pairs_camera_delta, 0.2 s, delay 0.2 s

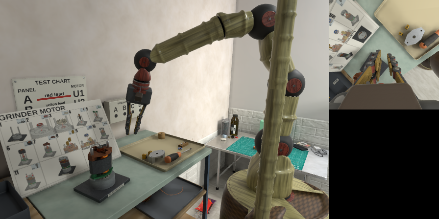R -132 78 824, -23 91 34, 97 17 19, 18. Camera 440, 0 -97 -22

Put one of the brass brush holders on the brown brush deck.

position x=+40 y=+38 z=+91 rotation rx=-9.0 ry=+27.4 rz=-1.5
